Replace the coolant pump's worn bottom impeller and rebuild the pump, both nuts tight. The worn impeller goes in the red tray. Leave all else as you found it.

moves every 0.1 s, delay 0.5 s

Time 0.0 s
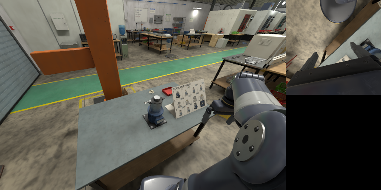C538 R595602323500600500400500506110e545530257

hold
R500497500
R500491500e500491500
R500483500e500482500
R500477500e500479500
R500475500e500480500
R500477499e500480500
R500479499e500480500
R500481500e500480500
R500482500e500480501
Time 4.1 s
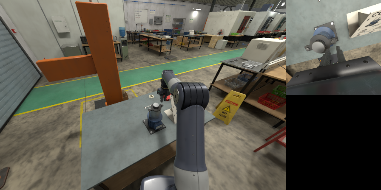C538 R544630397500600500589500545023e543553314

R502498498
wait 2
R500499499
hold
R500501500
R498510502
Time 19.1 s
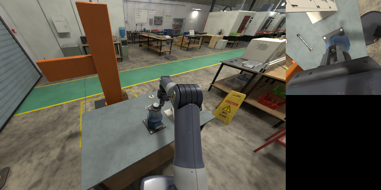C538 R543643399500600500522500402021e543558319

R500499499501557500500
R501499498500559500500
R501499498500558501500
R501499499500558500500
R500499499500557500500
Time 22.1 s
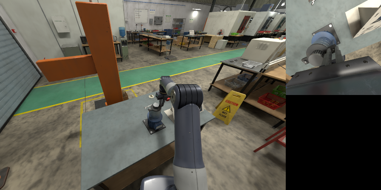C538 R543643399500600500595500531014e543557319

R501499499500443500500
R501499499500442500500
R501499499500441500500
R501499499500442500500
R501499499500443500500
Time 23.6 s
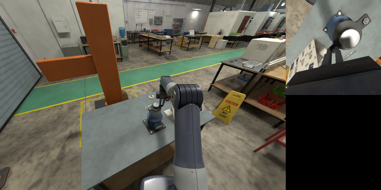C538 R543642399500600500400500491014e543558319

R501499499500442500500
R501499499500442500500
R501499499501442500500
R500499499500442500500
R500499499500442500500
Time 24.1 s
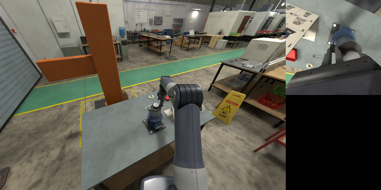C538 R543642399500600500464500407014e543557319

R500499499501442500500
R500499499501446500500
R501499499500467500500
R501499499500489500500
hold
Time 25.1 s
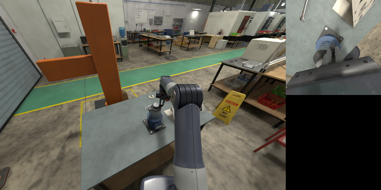C538 R543642399500600500598500479014e543558319

R501500498500504500500
R501500498500525500500
R501499499501547500500
R500498499501556500500
R500499499500557500500
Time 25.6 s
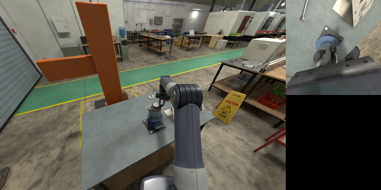C538 R543642399500600500598500479021e543558319

R500500499500557500500
R501499499500557500500
R501498498500558500500
R501499499500558500500
R500500499500558500500
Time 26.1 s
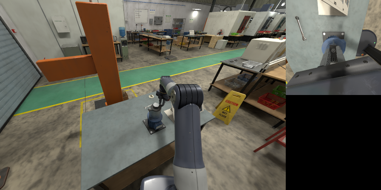C538 R543642399500600500570500428021e543557319

R500500499500558500500
R500499499501559500500
R501499499501557500500
R501499498500558501500
R501499498500558501500
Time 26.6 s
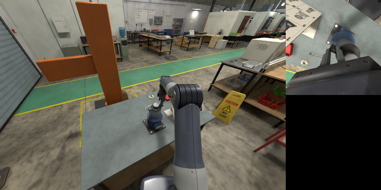C538 R543642399500600500457500410021e543558319

R500499499500558500500
R500499499500558500500
R500499499500558500500
R501499499500558500500
R501499499500559500500
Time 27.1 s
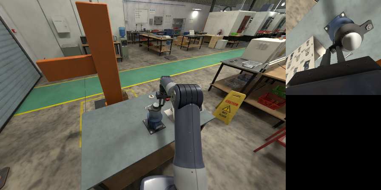C538 R543643399500600500400500498021e543557319

R501499499501558500500
R500499499501557500500
R500499499500558500500
R500499499500558500500
R500499499500559500500
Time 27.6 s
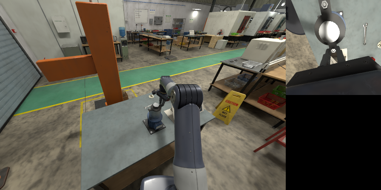C538 R543642399500600500444500583021e543558319

R500499498500558500500
R501499499501553500500
R501499499501533500500
R501499499500512500500
hold
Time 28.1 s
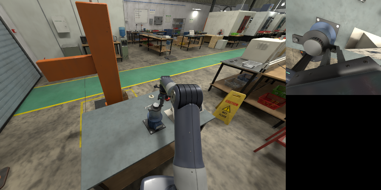C538 R543642399500600500559500581021e543558319

hold
R500499498500499500479
hold
hold
hold
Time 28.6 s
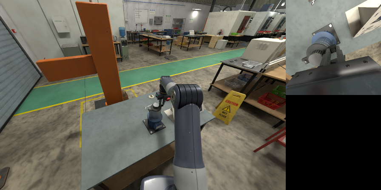C538 R543642399500600500595500530021e543557319

R500499499500496500500
R500499499500476500500
R500499499500454500500
R500499499500445501500
R500499499500443501500
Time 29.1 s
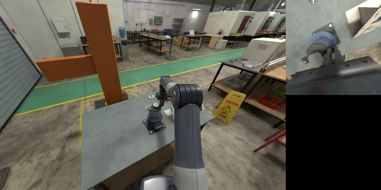C538 R543642399500600500595500531012e543558319

R500499499500442500500
R500499499500442500500
R500499499500442501500
R500499499500442501500
R500499499500441500500
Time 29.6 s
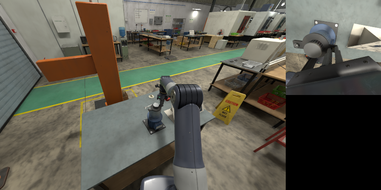C538 R543642399500600500553500585012e543558319

R500499499500442500500
R500499498500442500500
R500499498500442500500
R500499498500443500500
R500499498500442500500
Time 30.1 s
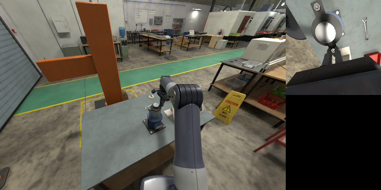C538 R543642399500600500457500590012e543558319

R500499498499442500500
R501499498499442500500
R501499498500441500500
R501499498500443500500
R501499498500443500500
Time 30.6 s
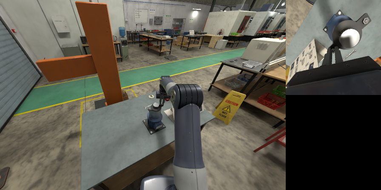C538 R543642399500600500400500491012e543557319

R501499499500442500500
R501499499500442500500
R501499499500443500500
R501499499500443500500
R501499499500443500500
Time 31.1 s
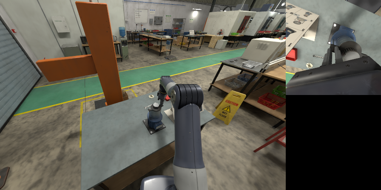C538 R543642399500600500453500412012e543557319

R501499499500442499500
R501499499501445500500
R501499499501466500500
hold
hold
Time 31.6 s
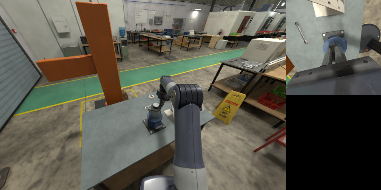C538 R543642399500600500566500425012e543557319

R501499499500500500500
hold
R501499499500500500510
R501499499500500500509
hold
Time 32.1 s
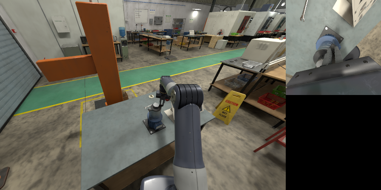C538 R543642399500600500598500479012e543557319

R500499499
R500499499500504500500
R500499499500524500500
R500499499500546500500
R500499499500555500500
R500499499500558500500
R501499498500558500500
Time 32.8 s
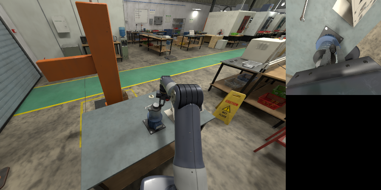C538 R543642399500600500598500480021e543557319

R501499498500557500500
R501499499500558500500
R500499499500557500500
R500499499500556500500
R500499499500556500500
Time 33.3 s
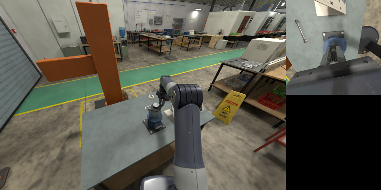C538 R543642399500600500554500416021e543558319

R501499499500558500500
R501499499500557500500
R501499499500557500500
R500500499500556500500
R500500498500557500500
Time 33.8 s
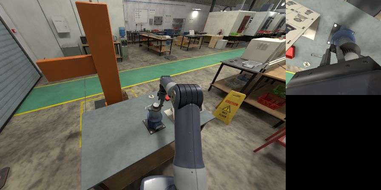C538 R543642399500600500451500413021e543557319

R500499498500558500500
R501498499501558500500
R501499499501557500500
R501499499500557500500
R500499499500558500500
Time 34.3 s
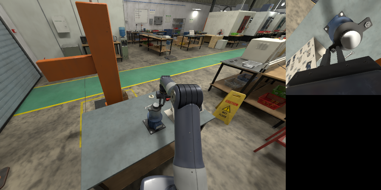C538 R543642399500600500400500504021e543558319

R500499499500556500500
R500499499501557500500
R501499499501557500500
R501499499500553500500
R500499499500532501500
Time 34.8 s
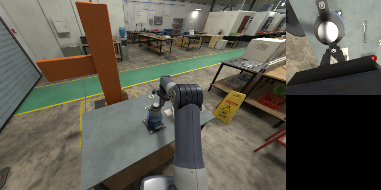C538 R543642399500600500458500591021e543557319

R500500499500511500500
R501499498
hold
hold
hold
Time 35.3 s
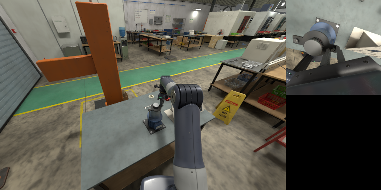C538 R543642399500600500559500581021e543558319

R500499499501500500479
hold
hold
hold
R500499499500487501500
R500499499500464500500
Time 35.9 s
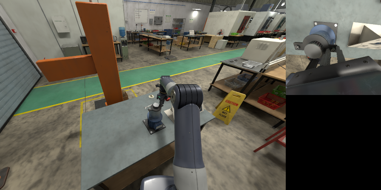C538 R543642399500600500567500575021e543557319

R501499499500448500500
R500499499500443500500
R500499499500444500500
R500499499500442500500
R500499499500443500500
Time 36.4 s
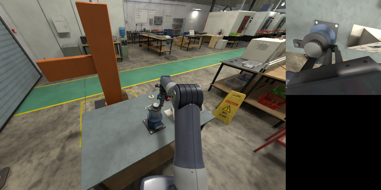C538 R543642399500600500561500580012e543557319

R500499499500443500500
R500499499500444500500
R501499499500443500500
R501499499500442500500
R501499499500443500500
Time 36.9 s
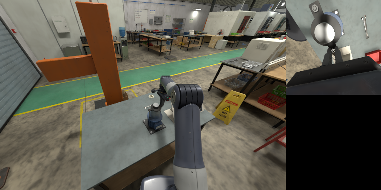C538 R543642399500600500451500587012e543557319

R500499499500443500500
R500499499500443500500
R500499499500443500500
R501499499500443500500
R501499499500443500500
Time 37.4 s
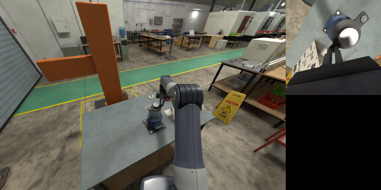C538 R543642399500600500400500498012e543557319

R501499499501443500500
R501499499501443500500
R501499499501444500500
R501499499500442500500
R501499499500442500500
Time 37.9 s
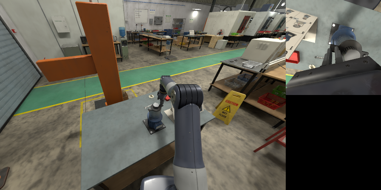C538 R543642399500600500455499410012e543558319

R501499499501442500500
R501499499501442500500
R501499499501456500500
R500499499500479500500
R500499499500495500500
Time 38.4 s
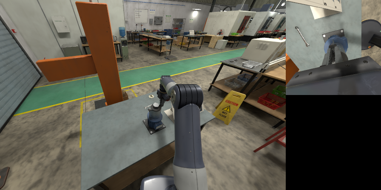C538 R543642399500600499550500413012e543558319

hold
hold
R501499499500500500510
R501499499500500500509
hold
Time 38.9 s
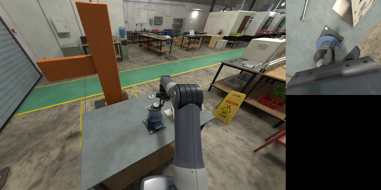C538 R543642399500600500598500479012e543557319

hold
R500499499501513500500
R500499499501537500500
R500499498500552500500
R501500498500557500500
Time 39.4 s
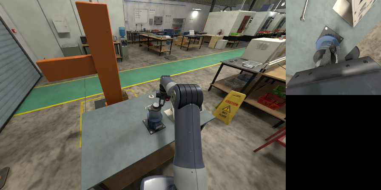C538 R543642399500600500598500480021e543557319

R501499499500557500500
R500499499500557500500
R500499499500557500500
R500499499500558500500
R501499499500557501500
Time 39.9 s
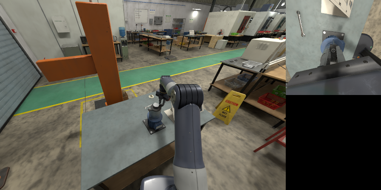C538 R543642399500600500571500429021e543557319

R501500499500557501500
R501499499500556500500
R500499499500557500500
R500499499500557500500
R500499498500557500500
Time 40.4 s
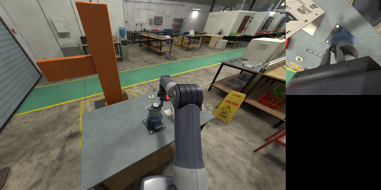C538 R543642399500600500469500405021e543557319

R500499499500557500500
R501499499500557500500
R501499499500558500500
R501499498500557500500
R500499499500557500500
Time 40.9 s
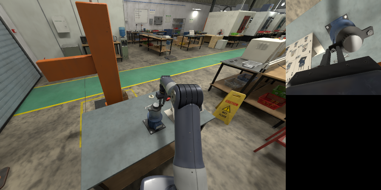C538 R543642399500600500402500482021e543557319

R500499499501558500500
R500499499501557500500
R501499498500557500500
R501499499500557501500
R501499499500557500500
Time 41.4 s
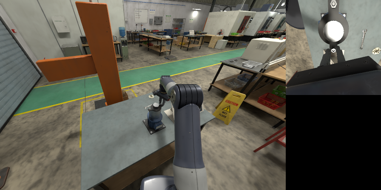C538 R543642399500600500439500579021e543557319

R500499499500545500500
R500500499500521500500
hold
hold
hold
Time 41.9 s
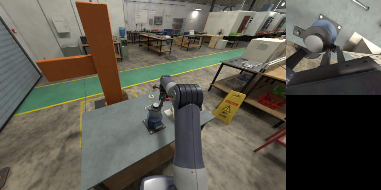C538 R543642399500600500532500595021e543557319

R500498499501500500479
hold
hold
hold
hold
hold
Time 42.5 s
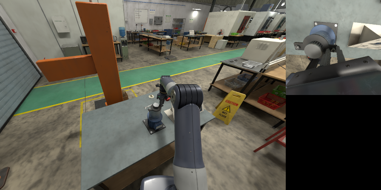C538 R543642399500600500567500574021e543558319

R501500499500487500500
R501500499500464500500
R501500499500449500500
R501500499500446500500
R501500499500445500500
R501500499500445500500
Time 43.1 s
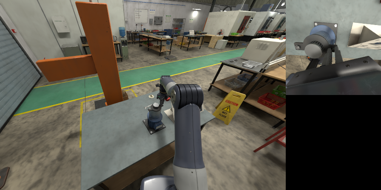C538 R543642399500600500567500574012e543557319

R501500499500445500500
R501500499500444500500
R501500499500443500500
R501500499500445500500
R501500499501444500500
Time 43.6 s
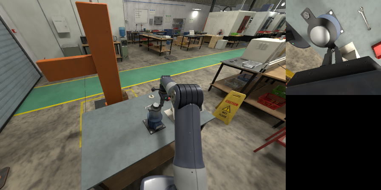C538 R543642399500600500474500597012e543557319

R501500499501443500500
R501500499500443500500
R501500499500445499500
R500500499500445499500
R500500499500444500500
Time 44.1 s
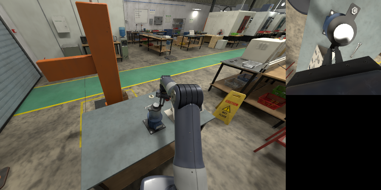C538 R543641399500600500403500525012e543557319

R500500499500444500500
R500500499500443500500
R500500499500445500500
R500500499500445500500
R500499499500445500500
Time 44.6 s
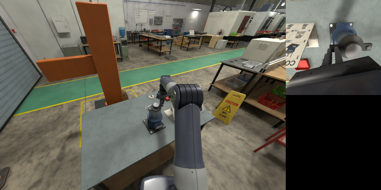C538 R543641399500600500432500427012e543557319

R500497499500445500500
R501496499500456500500
R501496499501479500500
hold
R500499498
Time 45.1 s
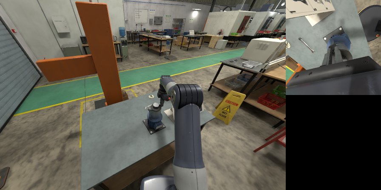C538 R543641399500600500531500405012e543557319

hold
R500491499
R501477499
R507477495500510500500
R517493489500527500500
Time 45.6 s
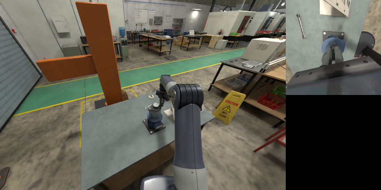C538 R543640399500600500573500432012e543557319

R524515485500542501500
R525534484500549501500
R525545483500552500500
R524548484500552500500
R524548484500553500500
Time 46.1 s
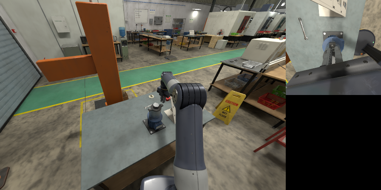C538 R545634398500600501565500424012e543555316

R524548484500554500500
R523548484500553500500
R523548484500552500500
R524548484500552500500
R523548484500552500500
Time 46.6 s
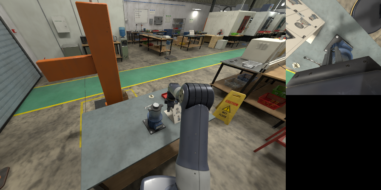C538 R559655390500600500476500403012e549555316

R518545488500542500500
R512542492500528500500
R506534495500514499500
R502524497
R500517499501501500500
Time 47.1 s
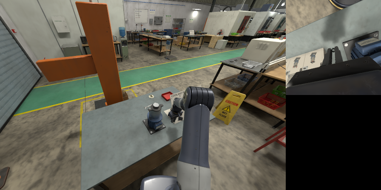C538 R570680383500600500408500460012e557563323

R500511500
R500506499500500500500
hold
hold
R500499499500500500510
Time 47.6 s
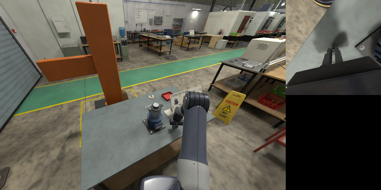C538 R576702379500600500400500505012e563575330

hold
R500498499
hold
hold
hold
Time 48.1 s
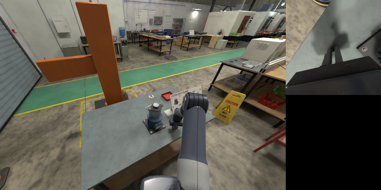C538 R576704379500600500400500505012e563577331

R499485499
R497469498500504500503
R489457494500517500500
R480452490500531500500
R475452487500539500500
R473452487500542501500
